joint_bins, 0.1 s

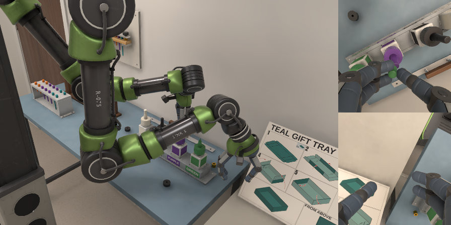R joints 31 -10 123 -19 -77 -151, 374 -437 202, 0 0 -100, -48 88 0, 51, tips 0 -35 146, 12 33 146, -12 34 146. L joints -49 27 75 -46 -111 -87, 488 -119 210, 4 8 -100, 53 84 9, 4, tips 0 11 144, 12 -9 146, -12 -10 146. Torso joints 816. Base. Camera -266 -710 804, 65 57 -50, 67 -74 3

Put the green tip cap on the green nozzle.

128 128 128 128 128 128 104 128 128 128 128 128 128 128 128 128 124 139 108 130 134 136 1 128 128 128 128 128 128 128 128 128 128 128 128 128
